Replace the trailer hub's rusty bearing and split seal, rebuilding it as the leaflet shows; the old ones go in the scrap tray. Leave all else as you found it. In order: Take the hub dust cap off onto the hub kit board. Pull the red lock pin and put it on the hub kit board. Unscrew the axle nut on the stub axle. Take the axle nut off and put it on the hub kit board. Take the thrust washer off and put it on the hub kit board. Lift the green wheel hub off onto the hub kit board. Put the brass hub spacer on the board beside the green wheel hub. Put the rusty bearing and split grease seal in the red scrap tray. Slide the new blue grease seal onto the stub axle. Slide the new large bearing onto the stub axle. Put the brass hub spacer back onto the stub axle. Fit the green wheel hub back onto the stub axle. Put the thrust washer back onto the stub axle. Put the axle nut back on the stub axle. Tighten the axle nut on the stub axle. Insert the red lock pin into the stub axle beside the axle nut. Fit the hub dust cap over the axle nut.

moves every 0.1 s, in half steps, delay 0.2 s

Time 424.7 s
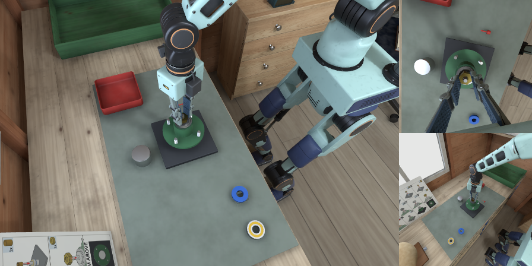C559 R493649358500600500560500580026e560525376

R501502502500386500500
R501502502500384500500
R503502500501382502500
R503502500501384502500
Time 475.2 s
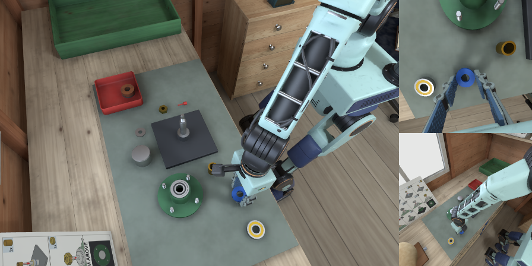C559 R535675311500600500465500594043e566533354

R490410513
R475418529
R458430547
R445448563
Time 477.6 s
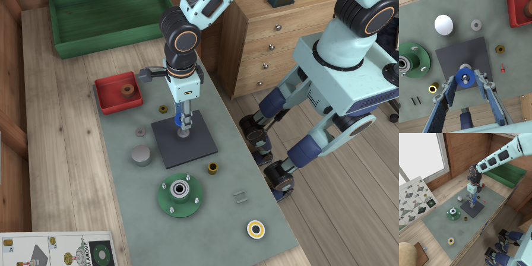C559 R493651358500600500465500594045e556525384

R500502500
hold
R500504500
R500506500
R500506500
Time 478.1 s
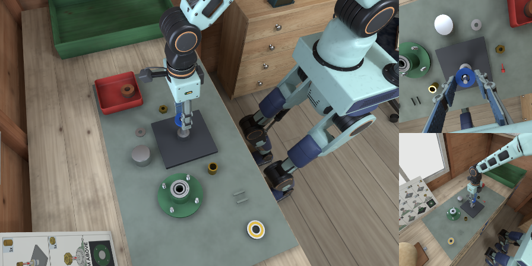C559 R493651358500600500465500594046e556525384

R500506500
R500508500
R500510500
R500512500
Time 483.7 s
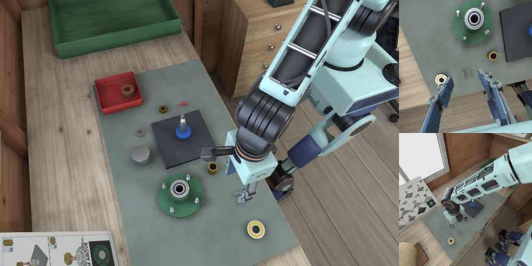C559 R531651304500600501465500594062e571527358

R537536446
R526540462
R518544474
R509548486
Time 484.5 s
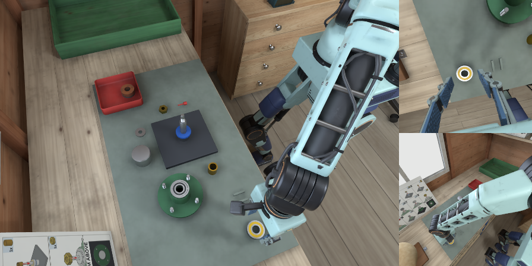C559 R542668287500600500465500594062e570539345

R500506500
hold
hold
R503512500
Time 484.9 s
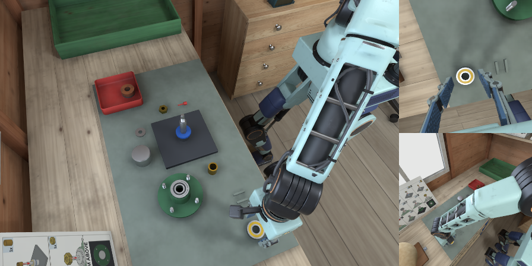C559 R542671287500600500465500594062e570540344

R504524499
R504528499
R502524499
R500514500
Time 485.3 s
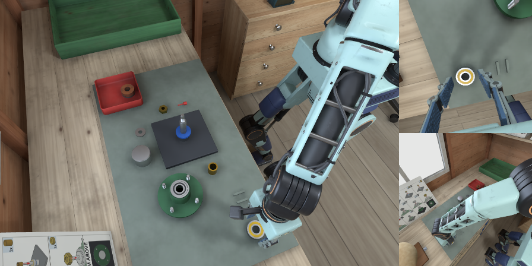C559 R543675287500600500465500594062e569542342

hold
hold
R500498500500500500476
hold
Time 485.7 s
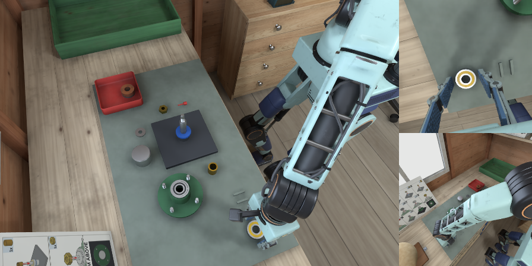C559 R543677287500600500465500594062e569543342

R500500500
hold
hold
hold
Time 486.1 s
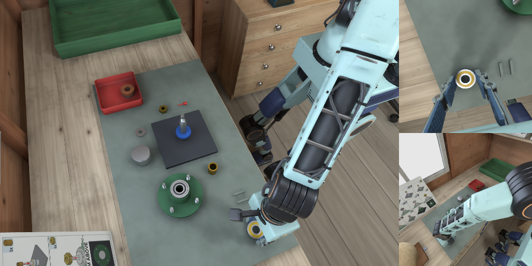C559 R543677287500600500465500594046e569543342

hold
hold
R500474500
R501444502
R496418505
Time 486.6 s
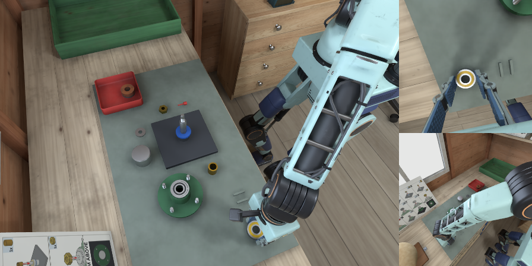C559 R543675287500600500465500594046e569542342

R489412516
R476420534
R463434554
R451452571
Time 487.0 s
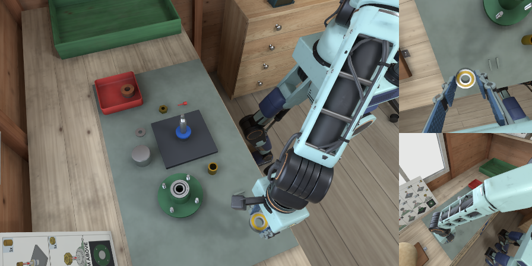C559 R540657290500600500465500594046e572532351

R447468579
R442476585
R440476586
R439476587
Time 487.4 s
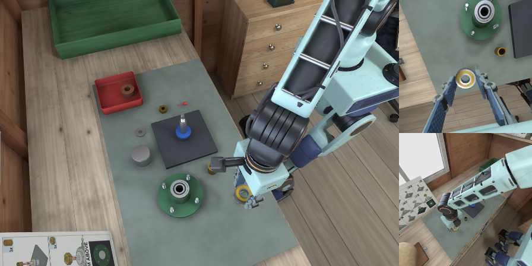C559 R530649305500600499465501594046e571526360

R440476586
R440478586
R440478586
R437476586
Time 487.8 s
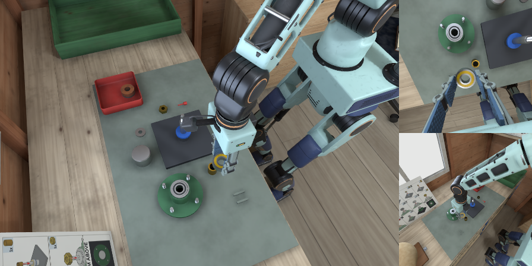C559 R516644326500600500465500594046e568521373

R440476586
R440478583
R446478577
R454484565
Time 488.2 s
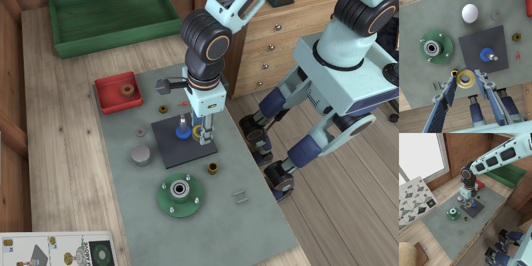C559 R502639345500600500465500594046e565520382

R465492552
R475516537
R484536522
R492546509
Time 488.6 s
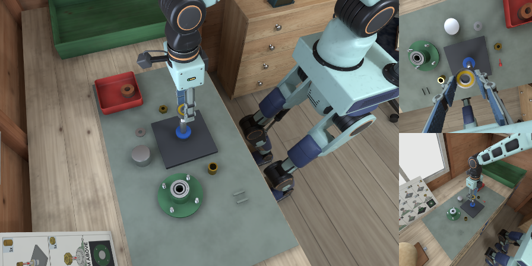C559 R494638357500600500465500594046e562521386

R498544501
R502540499
R500532500
R500518500
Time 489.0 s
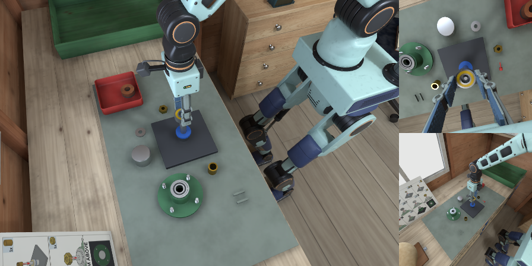C559 R493647358500600500465500594046e558523385

hold
hold
hold
R500500500
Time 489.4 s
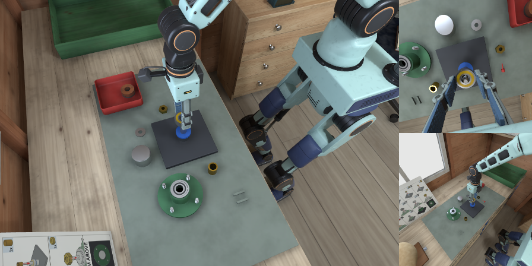C559 R493650358500600500465500594046e556525384

hold
R500502500
R500504500
R500504500
R500504500
R500504500
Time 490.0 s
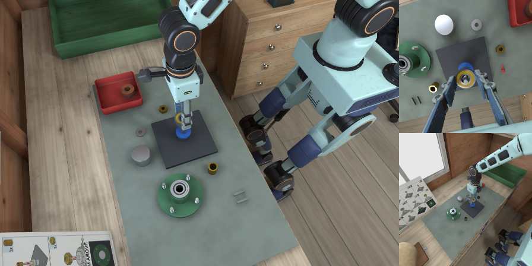C559 R493651358500600500465500594046e556525384

R500506500
R501510502
R500512500
R500512500
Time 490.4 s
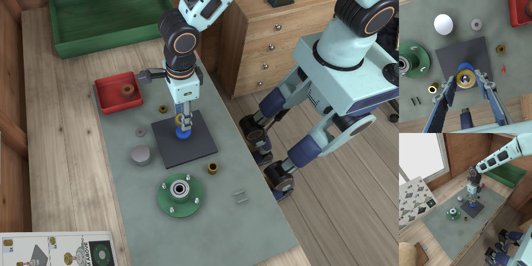C559 R493652358500600500465500594046e555525384

R500510500
R500510500
R500510500
R500510500
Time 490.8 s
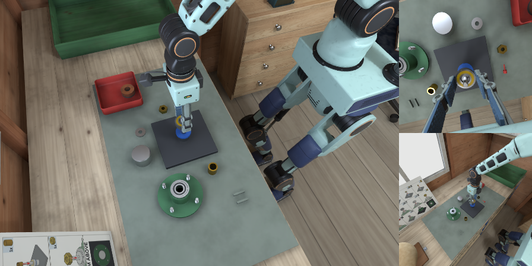C559 R493655358500600500465500594046e554527384

R500510500
R500510500
R500512500
R500510500
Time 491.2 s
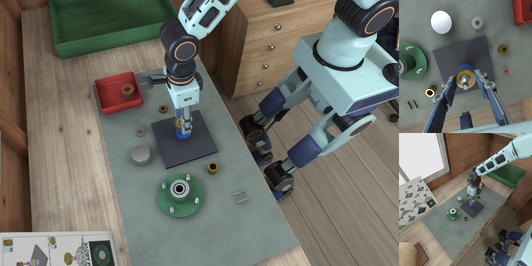C559 R493657358500600500465500594046e553528383

R500510500
R500510500
R500512500
R500512500
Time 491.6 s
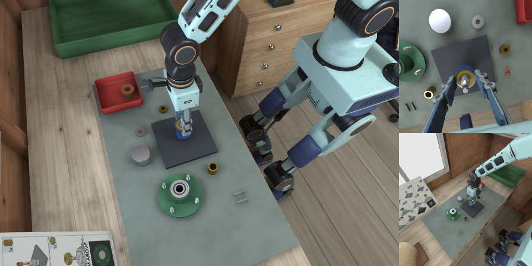C559 R493660358500600500465500594046e551529383

R500510500
R500510500
R500510500
R500510500
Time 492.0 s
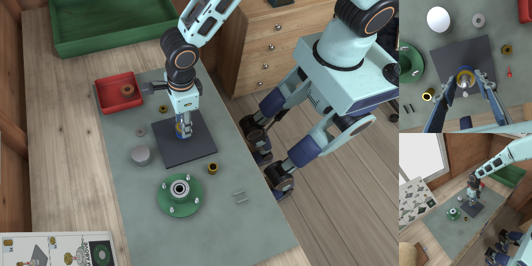C559 R493662358500600500465500594046e550530382

R500510500
R500510500
R500508500
hold
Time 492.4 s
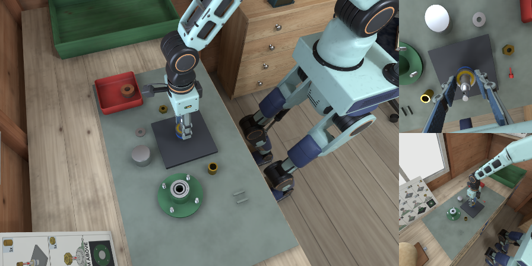C559 R493665358500600500465500594046e549531382

hold
R500502500500500500516
hold
hold
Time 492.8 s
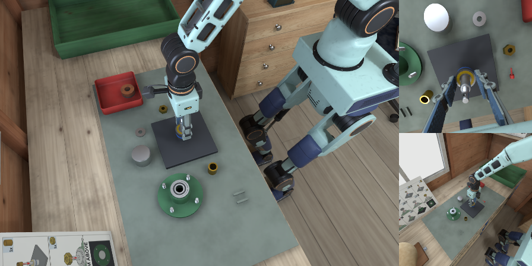C559 R493665358500600500465500594046e549531382

hold
hold
hold
R500488500
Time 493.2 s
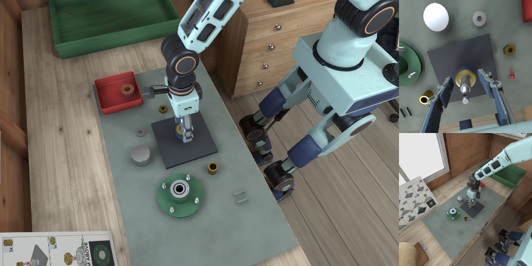C559 R493665358500600500465500594062e549532382

R500462500
R500434500
R502414499
R502408499
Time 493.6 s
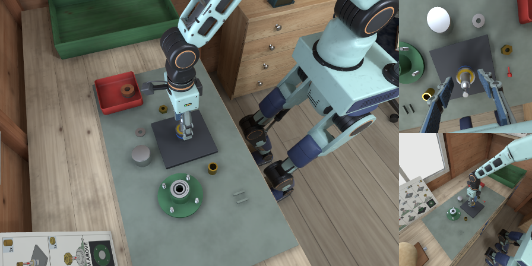C559 R493658358500600500465500594062e553528383

R502418499
R506438491500500500482
R519462475
R534484459
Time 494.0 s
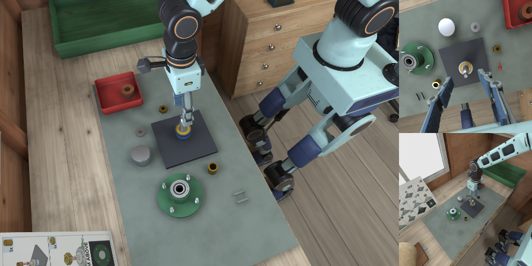C559 R494640357499600500465500594062e561521386

R544506446
R550520434
R558526425
R558530428
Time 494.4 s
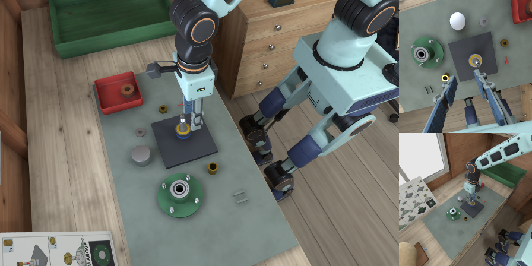C559 R503640346500600500465500594044e565520382

R551534438
R538546451
R526564468
R513572485
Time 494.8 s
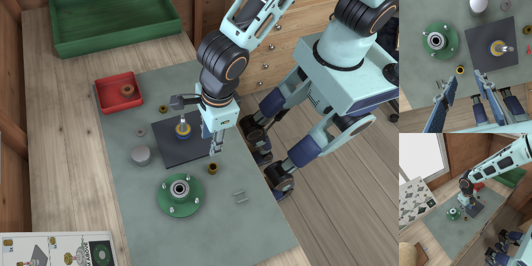C559 R514648332500600500465500594044e566522374

R505568496
R500558500
R498546501
R498532501
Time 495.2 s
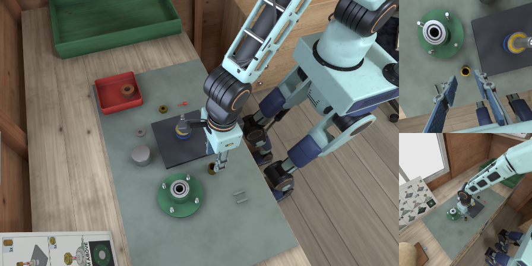C559 R516662330500600500465500594044e562526370

R500514500
hold
hold
hold
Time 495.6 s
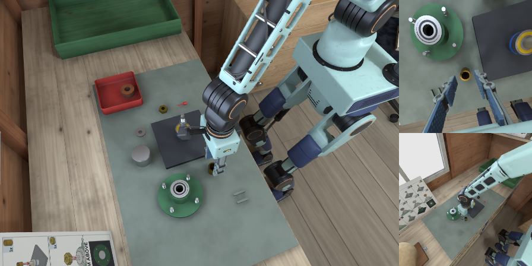C559 R516667330500600500465500594044e559530367

R500518500
R500536500
R499542498
R499534498
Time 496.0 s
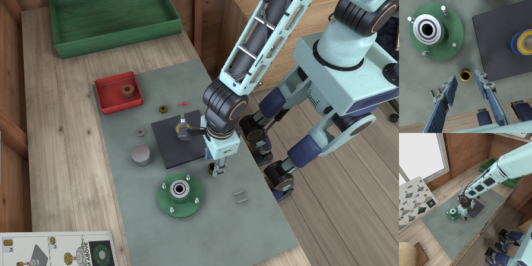C559 R516671330500600500465500594044e557532366

R500518500
hold
hold
R501500502500500500474
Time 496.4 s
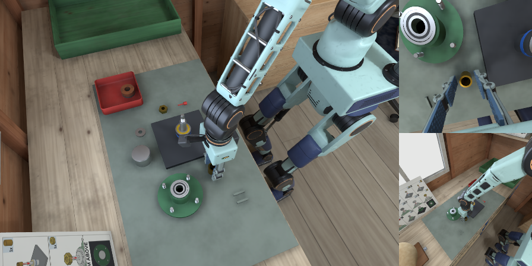C559 R515676330500600500465500594044e555535364

hold
R500500500
hold
hold
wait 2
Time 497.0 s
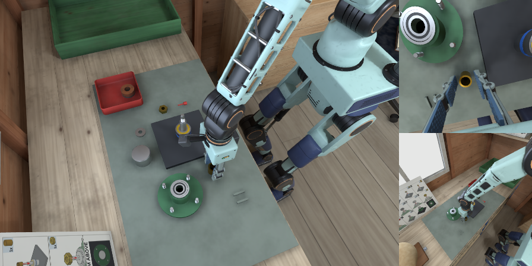C559 R515676330500600500465500594035e555535364

hold
hold
hold
R500476500
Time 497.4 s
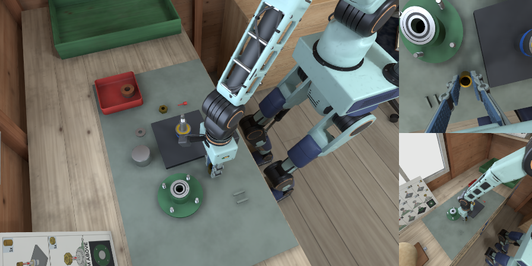C559 R516676330500600500465500594027e555535364

R500448500
R500422500
R500408500
R495402506
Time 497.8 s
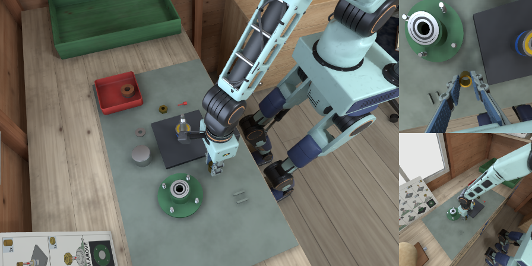C559 R515670330500600500465500594027e557531366

R489410516
R474420532
R461436548
R449454562
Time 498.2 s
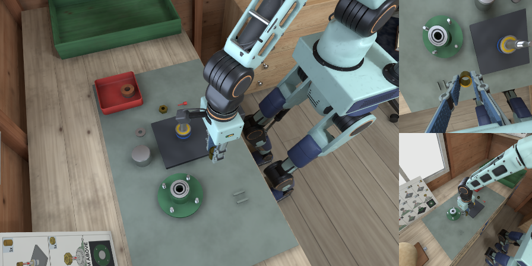C559 R514650332499600500465500594027e566522374

R444466571
R447474569
R449478565
R457488553
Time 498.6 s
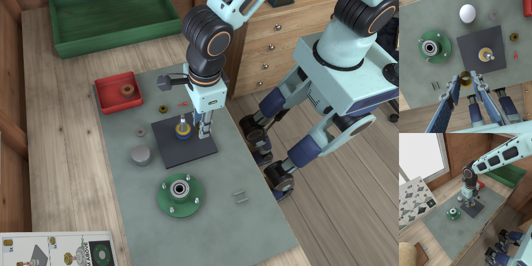C559 R503638346500600500465500594027e566519383

R466498541
R479520526
R488538514
R495544506
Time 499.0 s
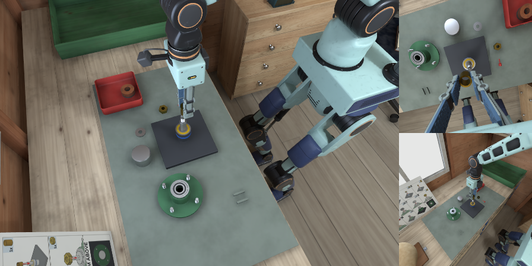C559 R494636357500600500465500594027e562520386

R498540501
R500536500
R500532500
R500518500
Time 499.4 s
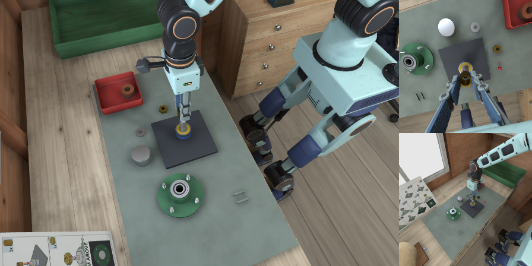C559 R493646358500600500465500594027e558523385

hold
hold
hold
hold
